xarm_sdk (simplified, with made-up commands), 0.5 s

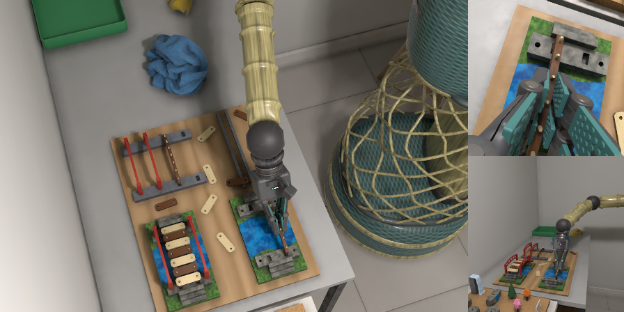R 566 480 874, -14 50 -85, 96 28 0, 7. Camera 711 1081 2299, -3 -48 -88, -100 3 2
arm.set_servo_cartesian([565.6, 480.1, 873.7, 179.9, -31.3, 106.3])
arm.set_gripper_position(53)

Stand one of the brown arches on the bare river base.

arm.set_servo_cartesian([565.7, 480.1, 863.8, 179.8, -31.3, 106.3])
arm.set_gripper_position(1)
